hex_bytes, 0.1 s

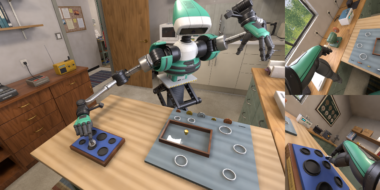R -283 496 478, 25 73 -64, 27 -69 -68, 0, tips 15 41 124, 16 55 126, 6 45 63, -10 43 56, -22 42 51. L 478 201 654, 0 100 0, -40 0 92, 96, tips 15 12 123, 21 -106 124, 4 -106 125, -13 -107 122, -28 -104 102. Base. Camera 564, -4 49 87, 100 8 0

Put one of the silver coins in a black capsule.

800800800800800800FFF800800800800800800800800800800800800800800800800800800800800800000800800800800800800800800800800800800800800800800800800
